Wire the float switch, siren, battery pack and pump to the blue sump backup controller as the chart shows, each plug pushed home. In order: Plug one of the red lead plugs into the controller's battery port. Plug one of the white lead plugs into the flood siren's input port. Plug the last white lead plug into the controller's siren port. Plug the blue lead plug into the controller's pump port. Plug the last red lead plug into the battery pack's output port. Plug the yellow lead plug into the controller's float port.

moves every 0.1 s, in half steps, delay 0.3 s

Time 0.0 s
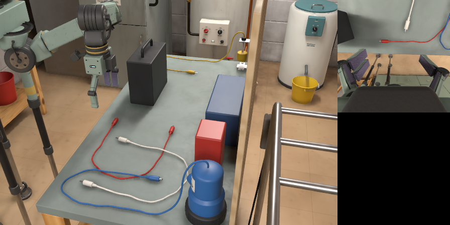C534 R449641483500600500476500403120e442607569

hold
B503497499
B509490498
B517480497
B524472495
B529467494
B530465493
B528468494
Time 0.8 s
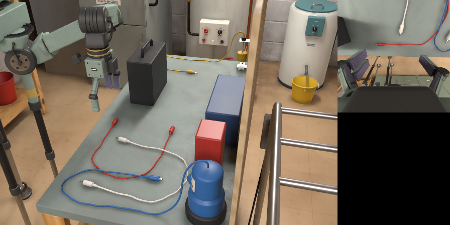C534 R452641476500600500475500403120e445607564

B523473495
B516482496
B507492498
hold
hold
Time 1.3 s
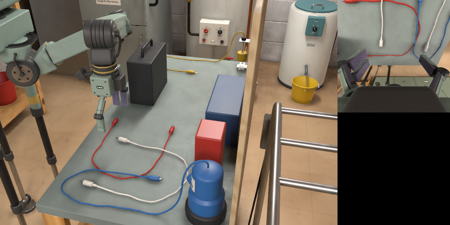C534 R459641453500600500473500404120e454607541

hold
hold
hold
hold
R506502504500490500460
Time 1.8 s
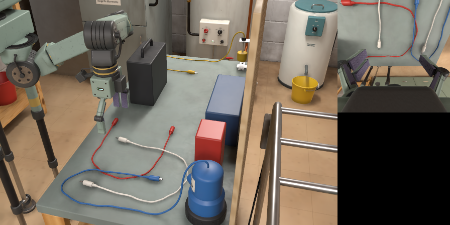C534 R460641452500600500473500404120e455607538

R512504508500480500460
R522506513500472500460
R531510518499466498460
R534512521499462498460
R535510523500462500460
R535510523500462500460
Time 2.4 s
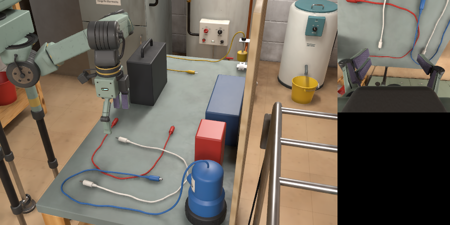C534 R462641453500600500485500401108e455607539

R534510521501462497460
R536510520501462497466
R536510520500464500500
R537512522500462500500
R537512522499462498500
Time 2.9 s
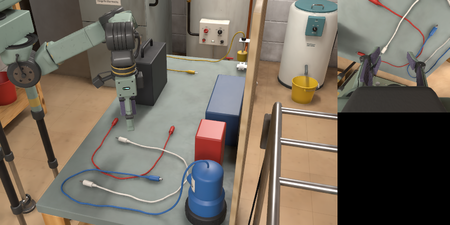C534 R471645459501600500520500402063e454606545

R536510520501462497500
R534510521502462499500
R534510521500462500500
R535510523499462498500
R535510523501462497500
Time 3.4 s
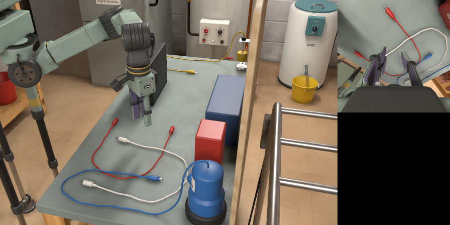C534 R481647464502600501552500415038e454606548

R534510521502464499500
R536510520500464500500
R536512520500462500500
R533514519502462499500
R531514518501464497500
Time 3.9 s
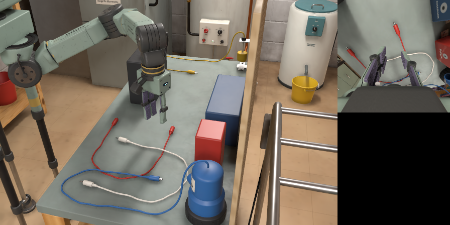C534 R490650470502600502578500438038e453606550

R522512513501470497500
R515510511500476500500
R506506504500486500500
hold
R500500500
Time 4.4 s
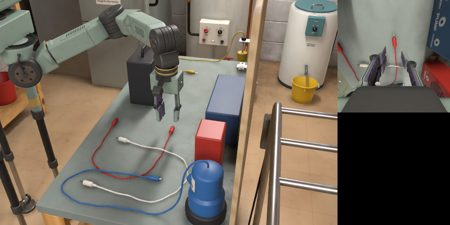C534 R499653475501600503594500467038e454607550

hold
hold
Re488474498
Re480452493
Re475442491
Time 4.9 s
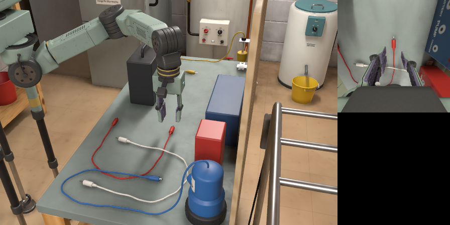C534 R499654475501600503596500472038e454607550

Re474448489
Re474452484
R500498500
hold
hold
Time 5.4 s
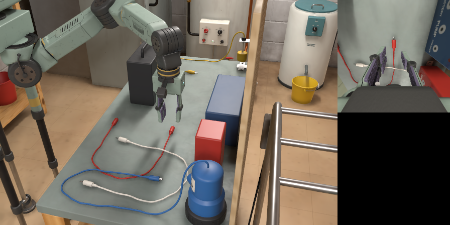C534 R499654475501600503596500472038e449596549

hold
hold
R500508500
R500518500500498500500
R500534500e515528511
R500546500e524546516
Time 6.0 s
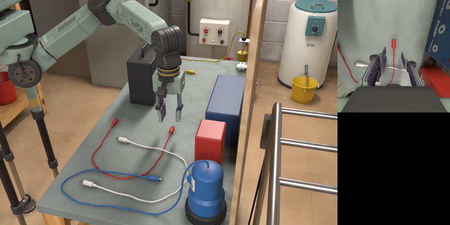C534 R499654475501600503596500472038e447593547

R500554500e524552516
R498552501500498500500e521550515
R498540501e517540510
R500522500e511528506
R500510500
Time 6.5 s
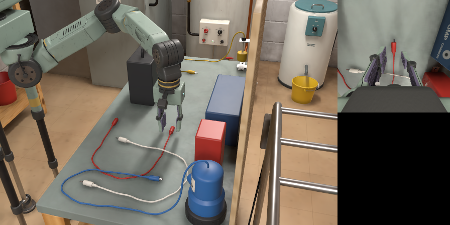C534 R499665475501600503596500473038e451601550

hold
hold
R501502497502500499461e504508499
R501500497e504512500
R499500498
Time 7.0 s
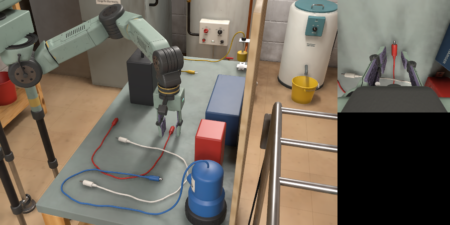C534 R499669475501600503597500474038e453607552

hold
hold
hold
hold
hold
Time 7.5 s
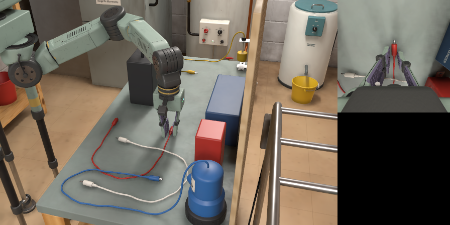C534 R499669475501600504597500474014e454609551

R500494500500510500500
R501488502498520501500
R504480505498528501500
R507476508500534500500
R509474511500538500500
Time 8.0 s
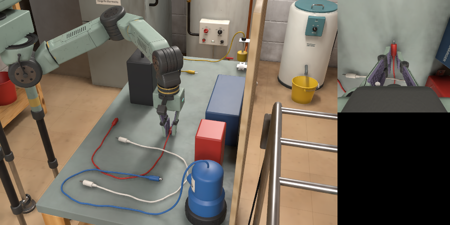C534 R499668475501600504595500469012e454609552

R512476514500538500500
R515480520500538500500
R517482521500538500500
R517484521500538500500
R517486521500538500500
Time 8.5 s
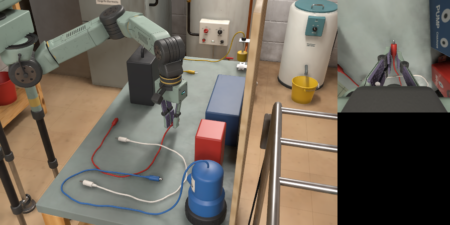C534 R502662478502600502580500441012e454608553

R518488523500538500500
R519490525500538500500
R520494524502538499500
R520498524502538499500
R520498524500538500500
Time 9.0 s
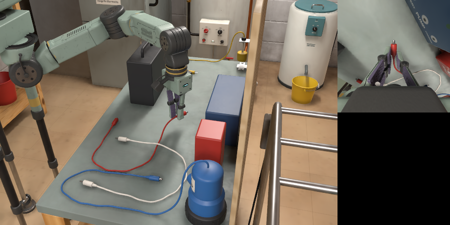C534 R506658484503600501555500416012e453609556

R520498524500538500500
R520498524500538500500
R520500524500538500500
R520500524500538500500
R522502523500538500500
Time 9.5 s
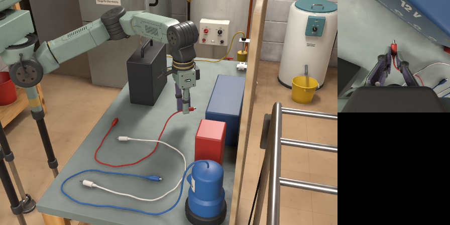C534 R512657490503600501522500403012e453611558

R523502521500538500500
R524502516500536500500
R519502510500532500500
R512504504500524500500
R507502501502514499500
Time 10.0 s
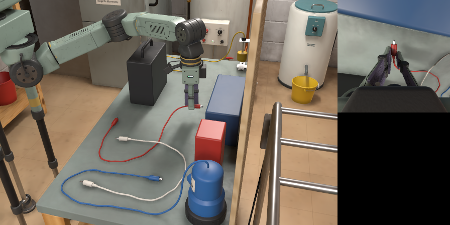C534 R518657496503600499487500401012e454614560

hold
R500500500499500498500
hold
hold
R502500499
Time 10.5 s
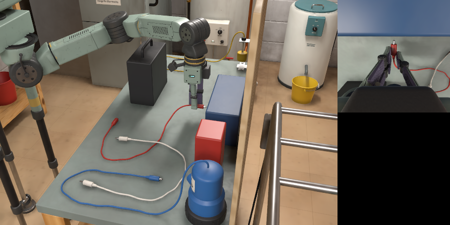C534 R520658497503600500473500404012e454615559

R507500497
R515500494
R520500492
R521500494
R521500494
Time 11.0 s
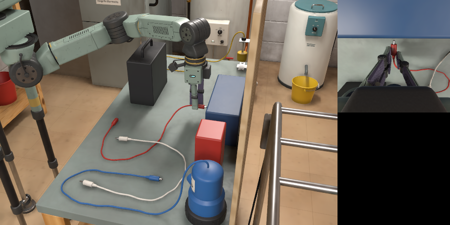C534 R521658497503600499473500404012e454615559

R521500494
R521502494
R517502495
hold
hold
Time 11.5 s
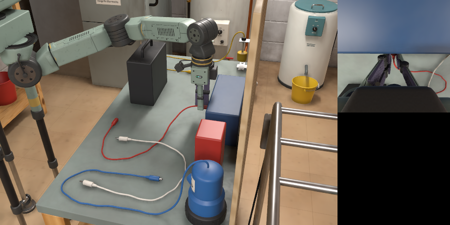C534 R525658496502600499473500404012e456616552

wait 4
R512500497
hold
hold
R502502499499500498500
R500502500499500496500
R498500501
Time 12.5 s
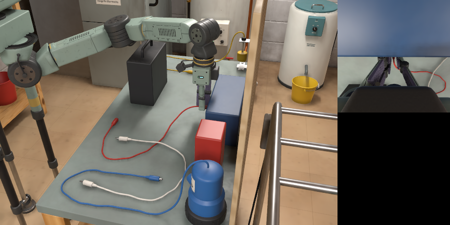C534 R526658495501600500473500404012e457616551

R496500501
hold
R496500501
hold
hold
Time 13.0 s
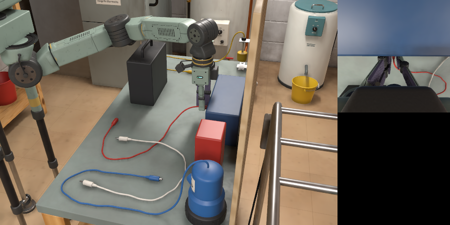C534 R526658495503600499473500404012e456616553

Re494488502
Re490468497
Re485452495
Re484450491
Re482448488
Re481450484
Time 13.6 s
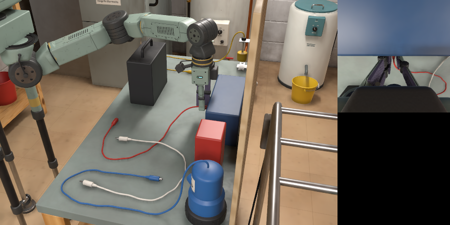C534 R526658495503600498473499404012e455613553

Re479450480
Re480454478
R496498501
Re493484492
hold
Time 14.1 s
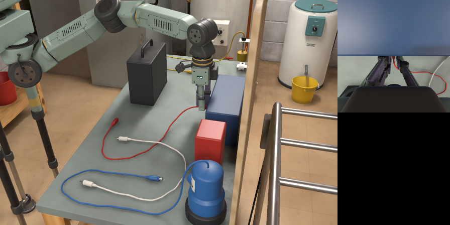C534 R526658495503600498473499404012e451600549

hold
R500500500500500500500
hold
hold
hold
R500500500500500500517
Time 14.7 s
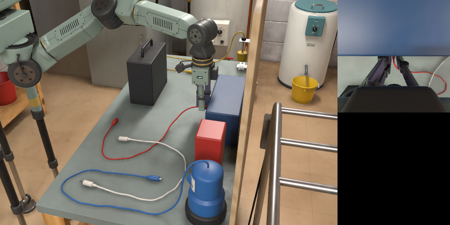C534 R526658495503600499473500404012e449596547

hold
hold
hold
hold
hold
hold
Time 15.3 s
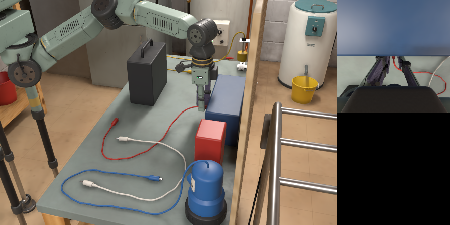C534 R526658495503600499473500404023e449596547

R496496501500494500500
R492492501500484500500e500504511
R487488499500474500500e502508516
R481488497500466500509e503510518
R478488494500462500500e502510521
R475490491501460502500e503514518
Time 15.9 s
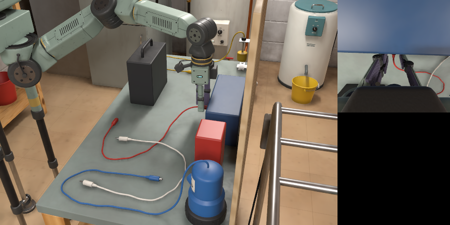C534 R525657496503600499478500402029e449596548

R475492491501462502500e505516517
R474494489500462500500e506520519
R474496489500460500500e507522517
R473496487500460500500e508524514
R476498488500460500500e509526511
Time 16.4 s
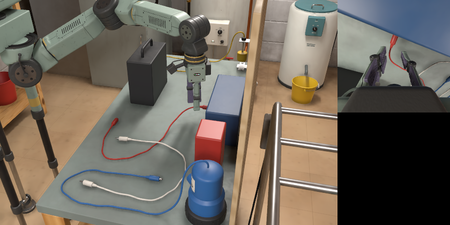C534 R519654494503600500512500401038e450599553

R474498489501460502500e505514507
R473498487501462502500
R473498487500462500500
R475500486500462500500e500508506
R474498489500460500500e504512505
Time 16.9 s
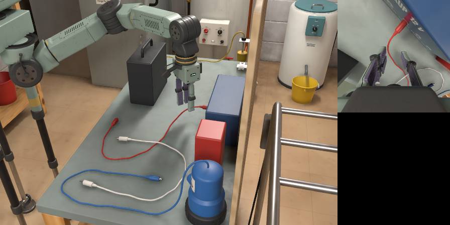C534 R512653491503600501547500412038e451605557

R475500486498460501500
R473500487498460501500
R473500487501460502500
R474500489501460502500e502504499
R475500486500462500500e505512502
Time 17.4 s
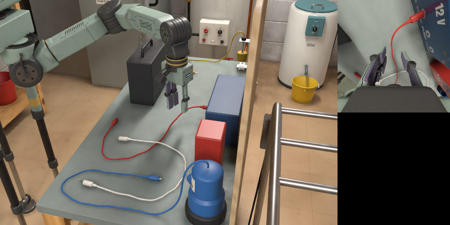C534 R505653487503600502575499434038e451605558

R473500487500460500500e501504502
R473500487500462500500
R474500489500462500500
R474500489500460500500e500500500
R473500487500460500500e507514501
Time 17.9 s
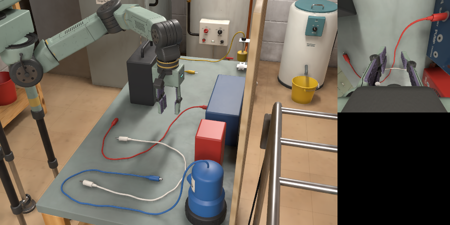C534 R498653484501600503594500466038e451604558

R473500487500460500500
R473500487498462501500
R474500489498460501500
R474500489501460502500e499496496
R475500486501460502500e507512495
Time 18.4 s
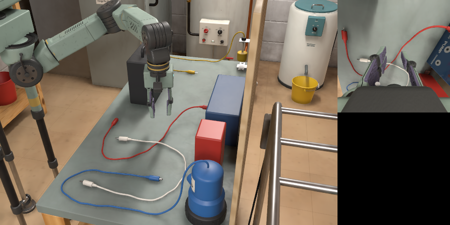C534 R491653481501600503600499501038e451604558

R472498485500462500500e506510498
R473498487500462500500
R474498489500460500500
R474500489500460500500e499500498
R474500489500460500500e508518499
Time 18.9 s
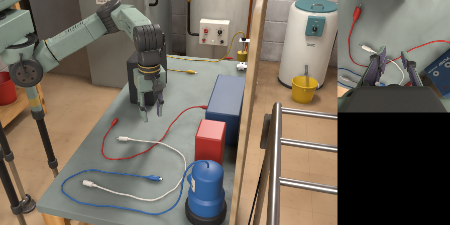C534 R484653477499600503593500537038e451604558

R473500487498460501500e506510498
R475500486498462501500
R473500487501462502500
R473502487501460502500e504506494
R475502486500460500500e509516496
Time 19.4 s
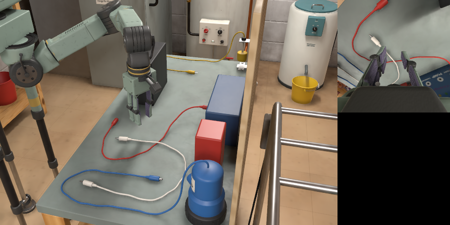C534 R477652474499600502573500568038e451605558

R475502486500462500500
R473500487500462500500
R474502489500462500500e503508497
R479504491500464500500e509520496
R486506493500470500500
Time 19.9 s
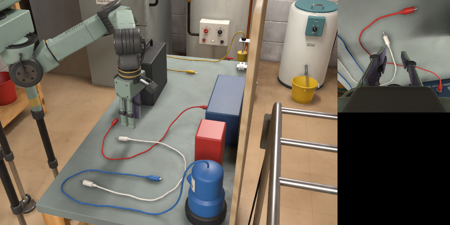C534 R470653471498600501544500590038e451604557

R492504497500482500500
hold
hold
R502502499
R502508499
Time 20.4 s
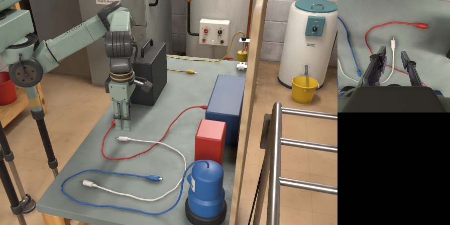C534 R466654468498600501518500598038e452605556

R502516499501498502500
R502532499
R504544499
R504552499
R502548499498500501500
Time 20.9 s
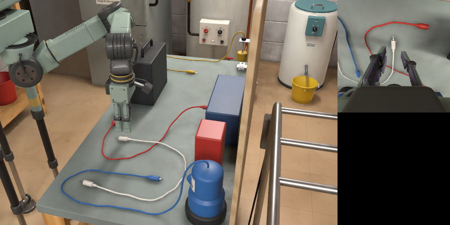C534 R466655468497600501517500599038e452606556

R500536500
R501524502
R500510500500500500500
hold
R500500500500500500462
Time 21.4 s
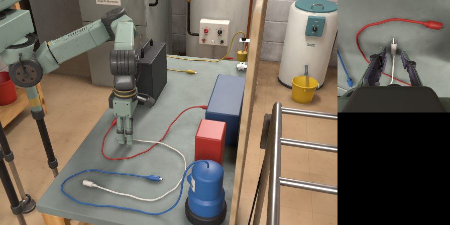C534 R466667468496600500516500599038e454611557

hold
hold
hold
hold
hold
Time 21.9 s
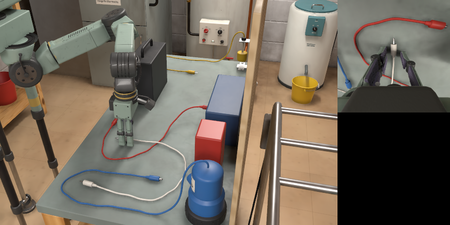C534 R466668468496600500516500599032e454612557

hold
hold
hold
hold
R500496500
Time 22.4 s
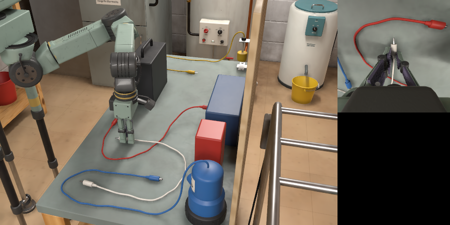C534 R466668468496600500516500599012e454612557

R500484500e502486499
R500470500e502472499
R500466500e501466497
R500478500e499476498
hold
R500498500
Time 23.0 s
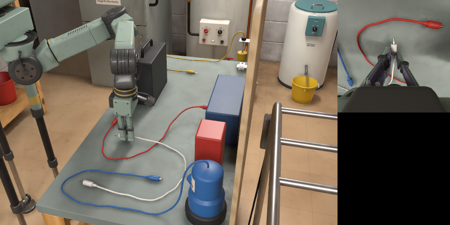C534 R467665468496600500516500599012e454609557

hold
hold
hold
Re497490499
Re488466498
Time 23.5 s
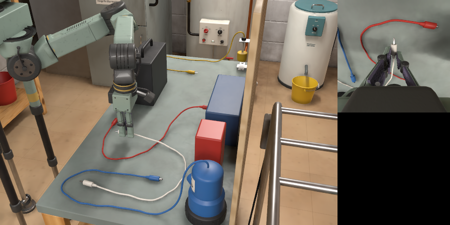C534 R466662468496600500516500599012e454606557

Re479444496
Re474436493
Re472438490
Re471440488
Re476454488
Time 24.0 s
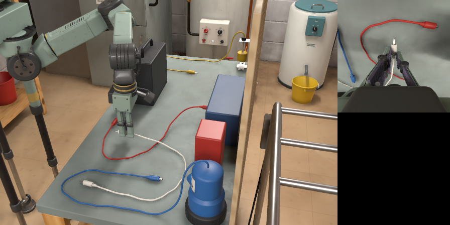C534 R466662468496600501516500599012e452599556

hold
hold
hold
R502494499500510500500e510516503
R504488499500520500500e520536507
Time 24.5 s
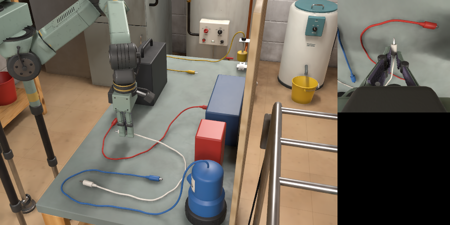C534 R466662468496600500516500599012e446587554

R506482500500530500500e526550507
R510476498500536500500e529558503
R510472498502540499500e526552496
R510472498502540499500e516530491
R512470497500540500500
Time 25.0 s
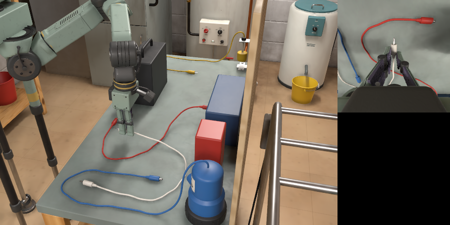C534 R467660468496600501529501596012e449593555

R511470496500540500500
R511470496500540500500
R509472496502538499500
R511470496500540500500
R510470494500540500500
